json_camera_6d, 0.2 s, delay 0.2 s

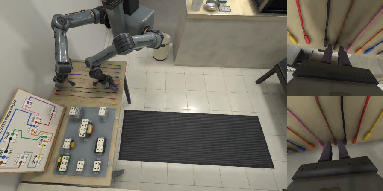R -664 -77 1113, -52 35 78, -6 90 -44, 24. L -222 -60 1101, 46 41 79, 4 -90 44, 23. Base. Camera 986, -1 -44 -90
{"right": {"position": [-0.664, -0.077, 1.113], "rotation": [0.854, 0.277, 0.440, -0.063, 0.895, -0.441], "gripper": 0.024}, "left": {"position": [-0.222, -0.060, 1.101], "rotation": [-0.886, 0.168, 0.433, 0.044, -0.898, 0.439], "gripper": 0.023}, "base": [0.000, 0.000, 0.000]}

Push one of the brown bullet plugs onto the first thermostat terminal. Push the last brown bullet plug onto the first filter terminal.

{"right": {"position": [-0.665, -0.074, 1.121], "rotation": [0.854, 0.277, 0.440, -0.063, 0.895, -0.441], "gripper": 0.024}, "left": {"position": [-0.222, -0.056, 1.109], "rotation": [-0.886, 0.168, 0.432, 0.044, -0.897, 0.439], "gripper": 0.023}, "base": [0.000, 0.000, 0.000]}
